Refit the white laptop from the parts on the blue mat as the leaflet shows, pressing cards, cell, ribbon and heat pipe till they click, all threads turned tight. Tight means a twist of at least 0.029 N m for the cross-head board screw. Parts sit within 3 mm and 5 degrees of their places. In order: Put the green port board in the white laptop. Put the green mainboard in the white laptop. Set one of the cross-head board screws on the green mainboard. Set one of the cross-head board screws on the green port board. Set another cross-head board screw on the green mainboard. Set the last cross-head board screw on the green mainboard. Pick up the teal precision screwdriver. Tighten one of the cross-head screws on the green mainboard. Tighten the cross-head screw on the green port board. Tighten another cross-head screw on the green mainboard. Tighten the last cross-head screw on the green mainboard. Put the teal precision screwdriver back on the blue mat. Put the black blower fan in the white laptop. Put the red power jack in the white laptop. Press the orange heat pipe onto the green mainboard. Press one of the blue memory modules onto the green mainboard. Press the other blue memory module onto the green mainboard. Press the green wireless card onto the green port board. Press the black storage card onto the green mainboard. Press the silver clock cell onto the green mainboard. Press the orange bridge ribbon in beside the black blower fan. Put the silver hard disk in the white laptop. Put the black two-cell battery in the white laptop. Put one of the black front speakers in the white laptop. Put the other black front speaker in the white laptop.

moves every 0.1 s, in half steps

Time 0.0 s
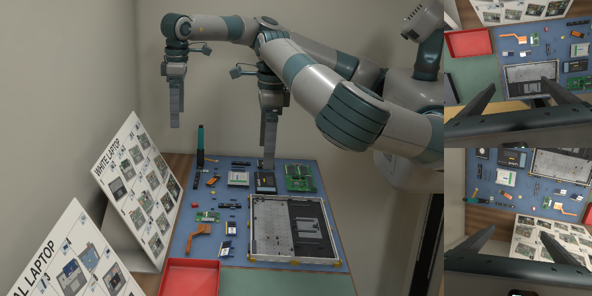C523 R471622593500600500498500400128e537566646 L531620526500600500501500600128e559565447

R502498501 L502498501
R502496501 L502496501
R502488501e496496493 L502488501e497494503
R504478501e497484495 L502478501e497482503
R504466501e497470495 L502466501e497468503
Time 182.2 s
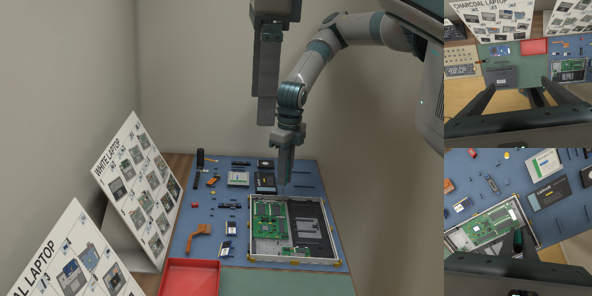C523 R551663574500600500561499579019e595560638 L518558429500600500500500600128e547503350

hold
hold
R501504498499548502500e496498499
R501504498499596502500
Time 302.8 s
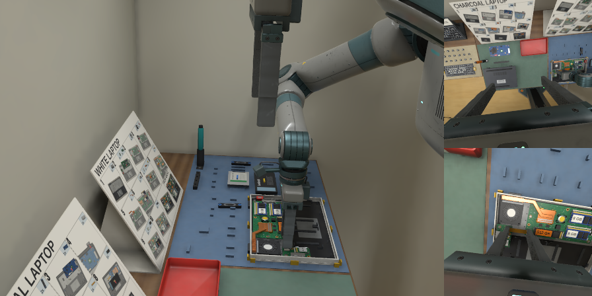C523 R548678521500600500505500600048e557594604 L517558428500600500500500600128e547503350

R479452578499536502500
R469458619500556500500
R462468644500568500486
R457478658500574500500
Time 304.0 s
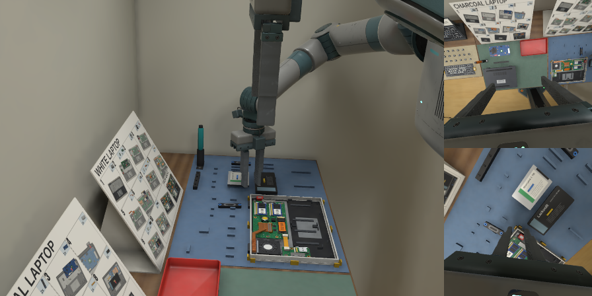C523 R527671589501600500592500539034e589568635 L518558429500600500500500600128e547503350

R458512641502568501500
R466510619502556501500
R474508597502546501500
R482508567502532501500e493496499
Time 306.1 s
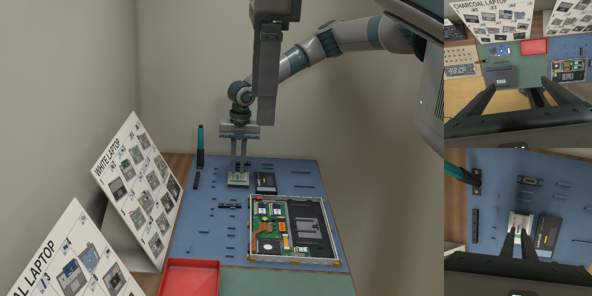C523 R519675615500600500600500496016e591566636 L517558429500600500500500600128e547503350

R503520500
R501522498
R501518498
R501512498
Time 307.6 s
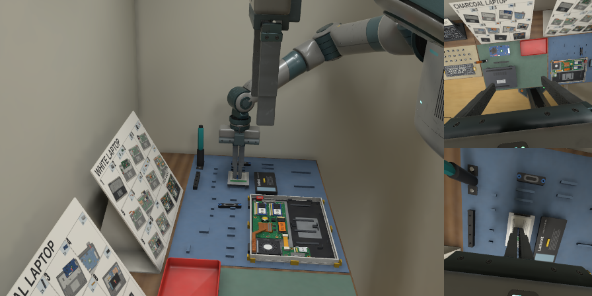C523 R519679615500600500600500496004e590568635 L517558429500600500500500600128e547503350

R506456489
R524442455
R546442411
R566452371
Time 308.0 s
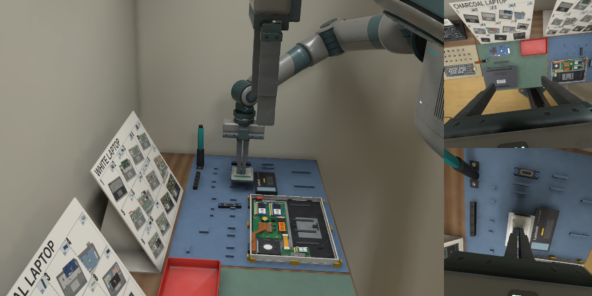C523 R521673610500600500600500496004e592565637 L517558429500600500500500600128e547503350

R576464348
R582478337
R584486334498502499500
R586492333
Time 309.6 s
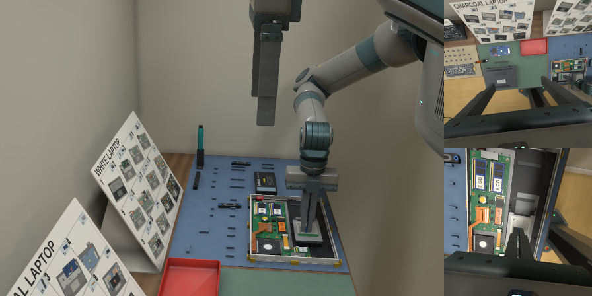C523 R562675530500600500600500495004e575599614 L517558428500600500500500600128e547503350

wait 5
R502498501
hold
hold
R502500501
R502506501
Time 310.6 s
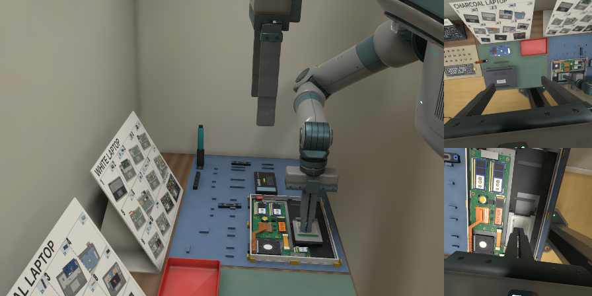C523 R562675530500600499600500495004e575599614 L517558428500600500500500600128e547503350

R503510503
R503512503
R503512500
R501510498
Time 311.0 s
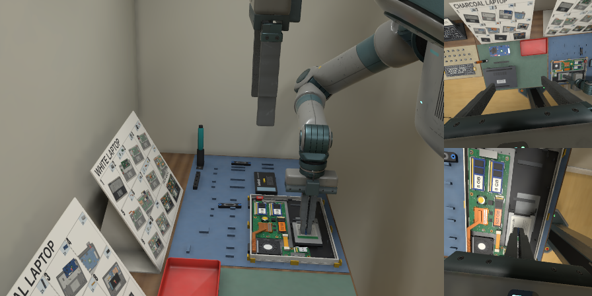C523 R562677531500600500600500495004e576599614 L517558428500600500500500600128e547503350

R501508498
R502506501
hold
hold
R503498500
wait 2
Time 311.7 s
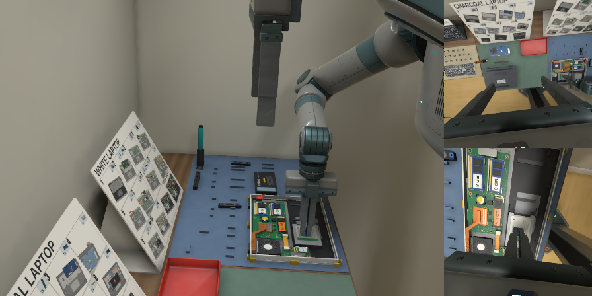C523 R562679531500600500600500495004e576600614 L517558428500600500500500600128e547503350

hold
R502498501500500500510
R500498500500500500507
hold
hold
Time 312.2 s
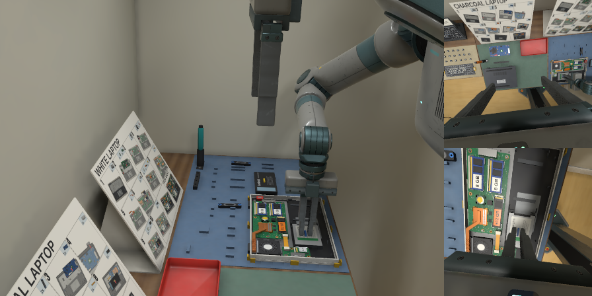C523 R562678531500600499600500495011e576599614 L518558428500600500500500600128e547503350

R503498500
R503482500
R502466507502500501500
R489456545
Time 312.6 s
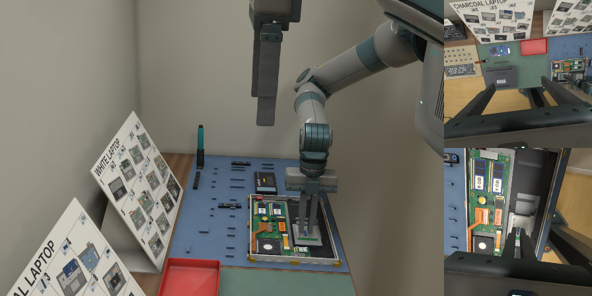C523 R562676531500600500600500495011e575599614 L517558428500600500500500600128e547503350

R478458595
R466466642
R461474664500498500523
R458482674
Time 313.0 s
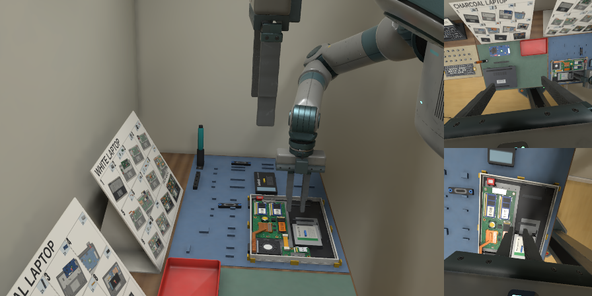C523 R556671552500600500600500495034e584584627 L517558429500600500500500600128e547503350

R456488675
R456494675
R455500674500498500500
R456508673
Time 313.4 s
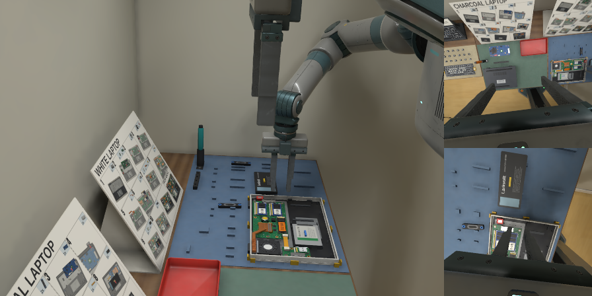C523 R550670577501600500600499496034e597567638 L518558429500600500500500600128e547503350

R457514668
R464516650500498503500
R470514627
R477510592
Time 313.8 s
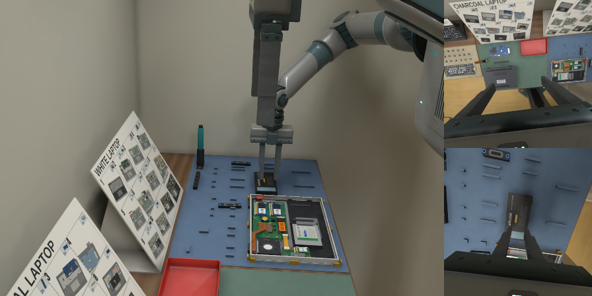C523 R543673602500600499600500497034e604560641 L517558429500600500500500600128e547503350

R487508561
R492504532
hold
hold
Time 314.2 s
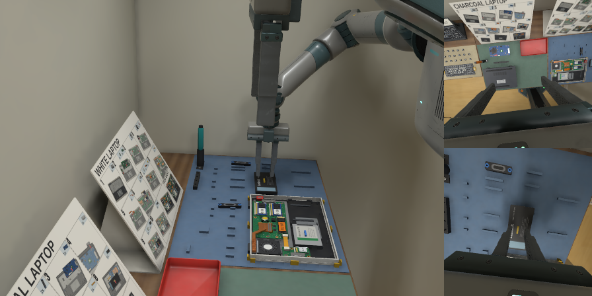C523 R541674610500600499600500497034e605559641 L517558429500600500500500600128e547503350

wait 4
R503498497
hold
hold
R501506496501500498480
R502514494
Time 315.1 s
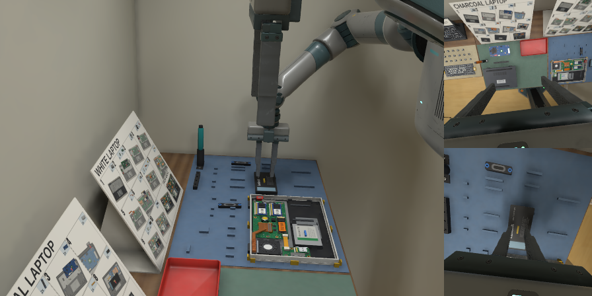C523 R541674610500600500600500497022e605559641 L517558429500600500500500600128e547503350

R501520496
R503520497
R501516498
R501512498
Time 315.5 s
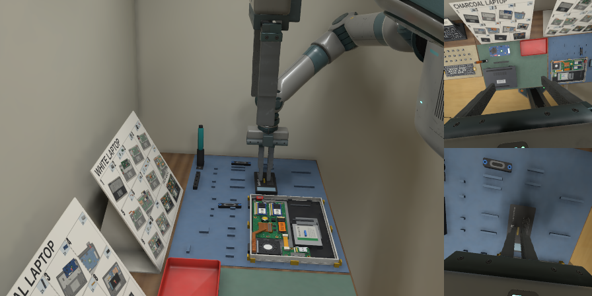C523 R541677610500600500600500497014e603561640 L517558429500600500500500600128e547503350

hold
R503502497
R503500497
R503500497500500500486
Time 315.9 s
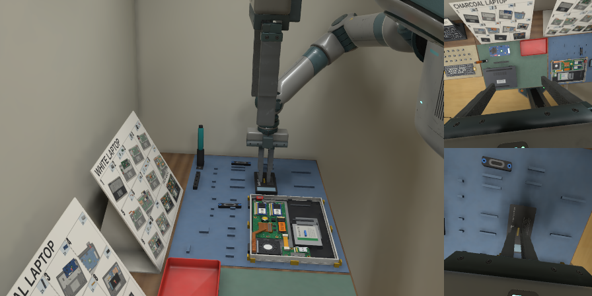C523 R541679610500600500600500497014e603562640 L517558429500600500500500600128e547503350

hold
hold
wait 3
R503476500
R506454492
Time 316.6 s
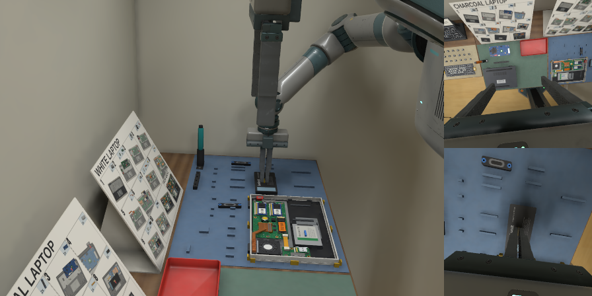C523 R541679609501600500600499497004e603562640 L517558429500600500500500600128e547503350

R522436454
R544434407
R564448366502502501500e499494502
R577468344e484518495
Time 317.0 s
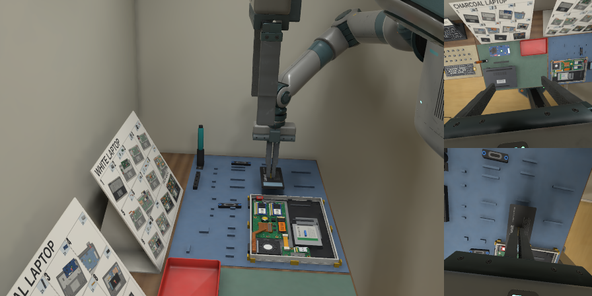C523 R546669599500600501600500497004e605558641 L518558429500600500500500600128e547503350

R579490335500504500500e463542486
R580506336
R571516354
R559522378
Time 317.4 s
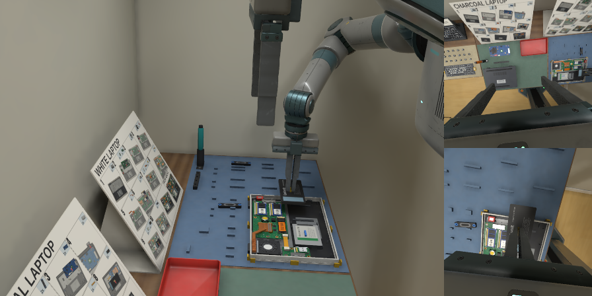C523 R558669573500600501600500496004e599566638 L517558429500600500500500600128e547503350

R542528416
R526530452
R513522477
hold
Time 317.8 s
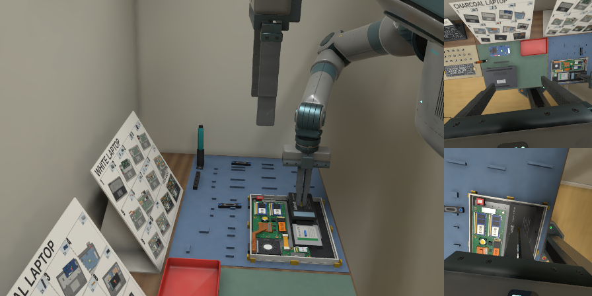C523 R563674563500600501600500495004e595575634 L517558429500600500500500600128e547503350

hold
hold
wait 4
R502498501
hold
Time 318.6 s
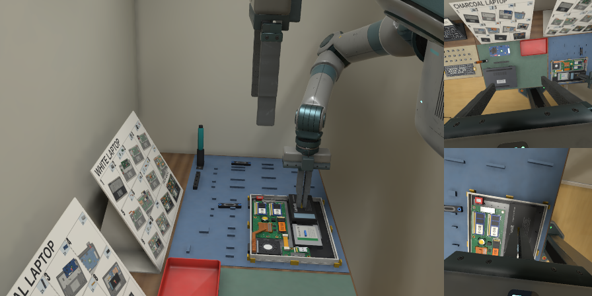C523 R564675563500600501600500495004e595576634 L517558429500600500500500600128e547503350

hold
hold
hold
R501500498500502500500
R501504498
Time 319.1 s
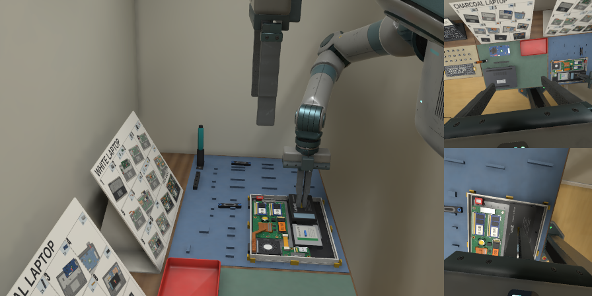C523 R564675563500600501600500495004e595575634 L517558429500600500500500600128e547503350

R501508498
R501510498
R501512498
R501510498
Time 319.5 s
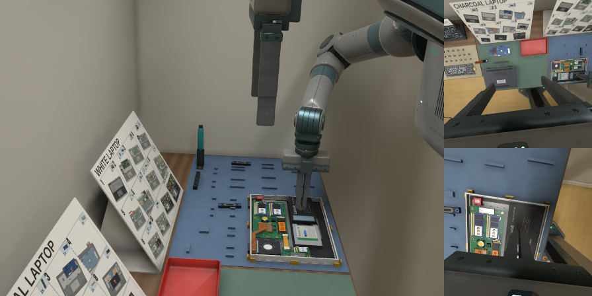C523 R563677563500600501600500494004e595576634 L517558429500600500500500600128e547503350

R503508500
hold
R501502498
hold
hold
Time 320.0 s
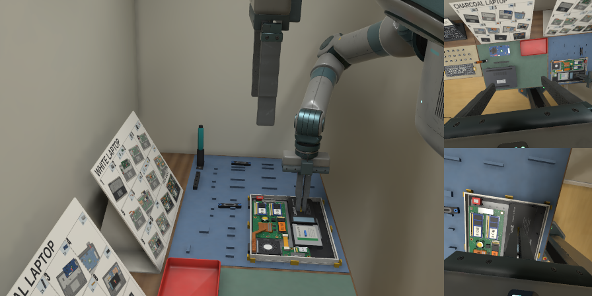C523 R564678563500600500600500495004e595577634 L517558429500600500500500600128e547503350

R501500498500500500510
R503500500500500500507
R503500500
hold
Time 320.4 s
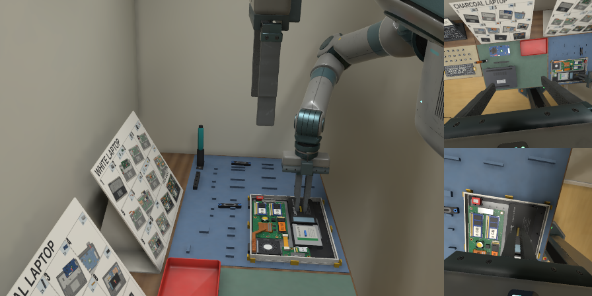C523 R564678563500600500600500495011e595577634 L517558429500600500500500600128e547503350

R501494498
R500476500
R486458502
R442452512500496500500
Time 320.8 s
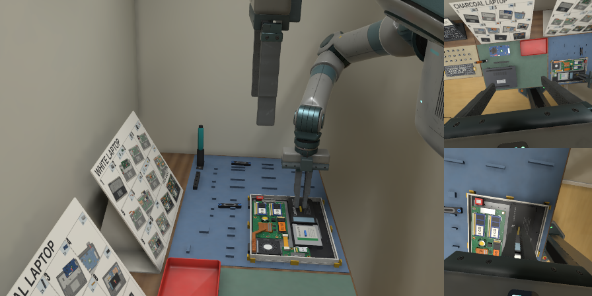C523 R563676563500600500600500495011e595576634 L517558429500600500500500600128e547503350

R390460522500494500500
R350472531500492500500
R332484534500492500540
R327496536499492502540e424506470
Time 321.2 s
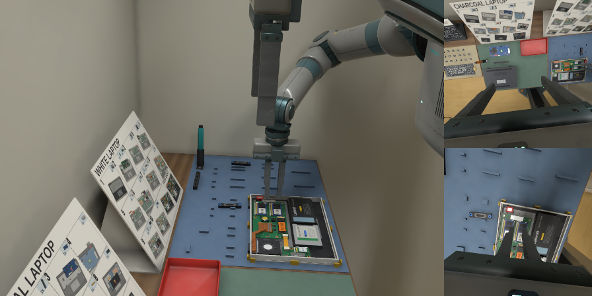C523 R539671568501600500600499499038e588574633 L517558429500600500500500600128e547503350

R333506535499492502540e421510465
R354512531500494503526
R380514524500494503500
R419518517
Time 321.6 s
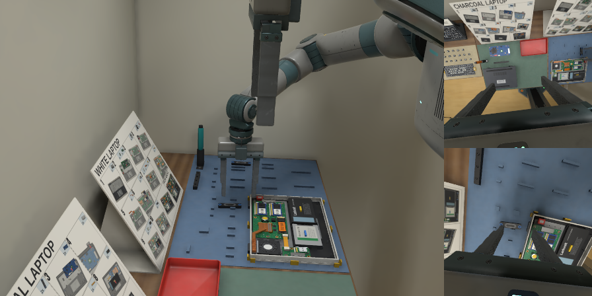C523 R516673573501600500600499503077e576576627 L517558429500600500500500600128e547503350

R453520511
R479516504
R493508502
hold
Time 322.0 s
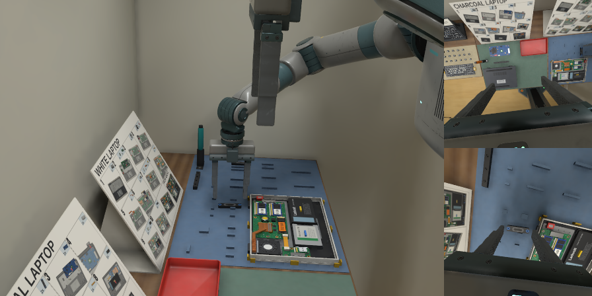C523 R512675574500600500600500503077e573578625 L517558429500600500500500600128e547503350

hold
R501500498
R503510497
R503522497
R504530498
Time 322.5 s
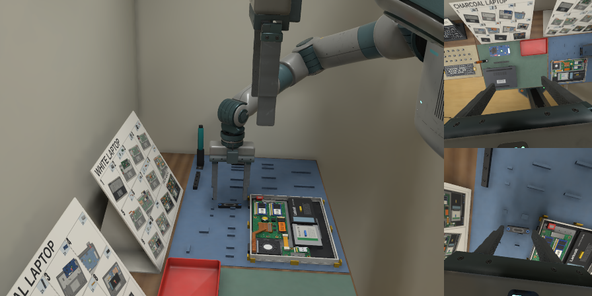C523 R512677573500600500600500503077e573578624 L517558429500600500500500600128e547503350

R503530500
R501524498
R501516498
hold
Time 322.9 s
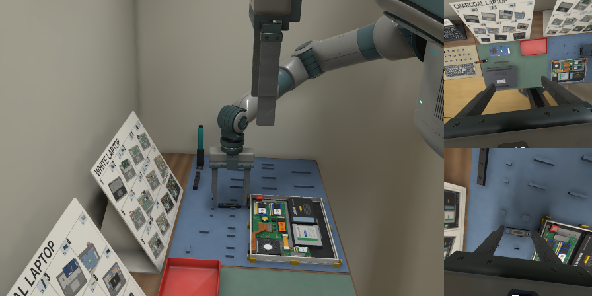C523 R512682573500600500600500503077e573581623 L517558429500600500500500600128e547503350

hold
R503500500
R503500500500498500488
hold
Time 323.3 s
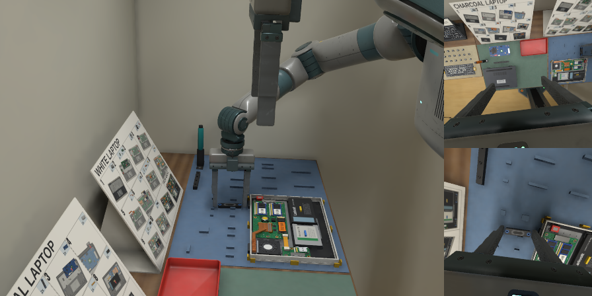C523 R512682573500600500600500503069e573581623 L517558429500600500500500600128e547503350

hold
hold
R501498498500500500496
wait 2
R501478498
R506458499500498500500
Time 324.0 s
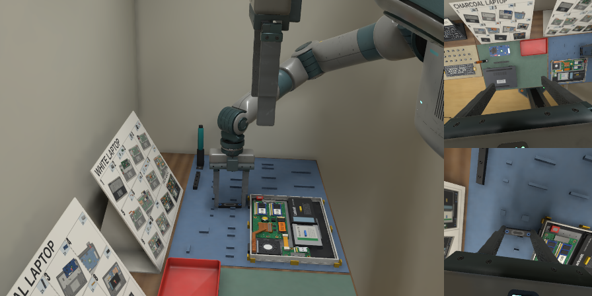C523 R512682573500600500600500504069e573581623 L517558429500600500500500600128e547503350

R532438498500480500500
R569430494500458500500
R613438491500428500500
R645454488501408498500
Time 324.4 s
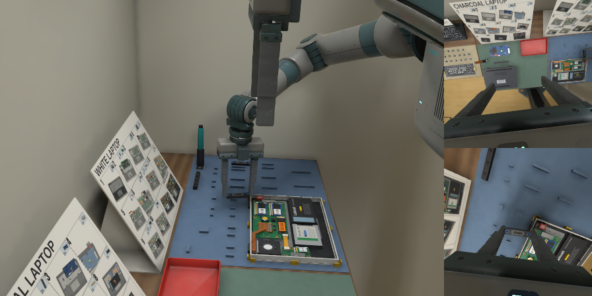C523 R520672573499600500597501523069e578575628 L517558429500600500500500600128e547503350

R667474488501396498500
R673486485500390497500
R675500484500390497500
R671508486500390497500
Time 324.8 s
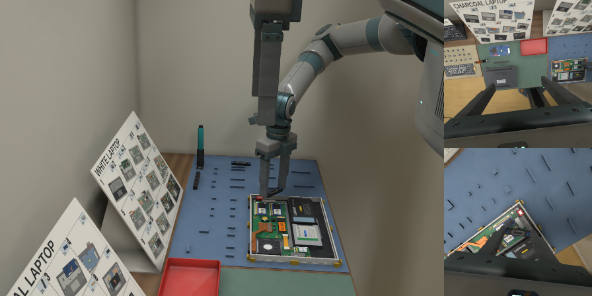C523 R546669571499600501568500573069e591568635 L518558429500600500500500600128e547503350

R658514486500400497500
R641516488498410499500
R617518489498426499500
R593520490498442499500e522496505
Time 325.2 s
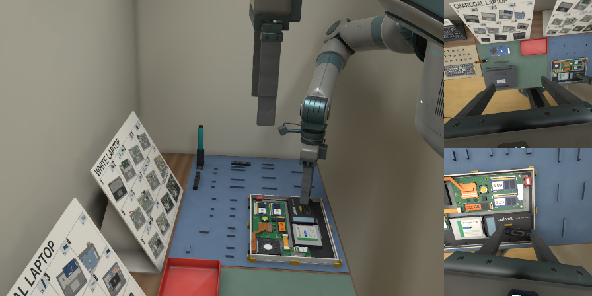C523 R568671570500600501527500596069e601566639 L518558429500600500500500600128e547503350

R562524493498462499500
R534526496
hold
R506510499500496500500
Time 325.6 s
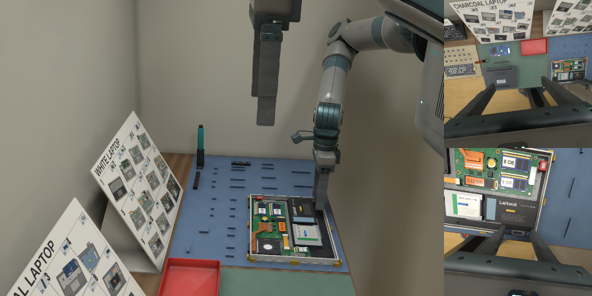C523 R577676569500600500506500600069e602567639 L517558429500600500500500600128e547503350

hold
hold
hold
hold
R501502498
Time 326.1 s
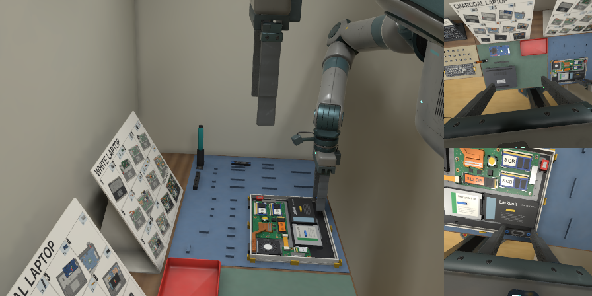C523 R578676569500600500505500600069e602567639 L518558429500600500500500600128e547503350

R503508497501502498500
R503512497
R504512498
R503512500
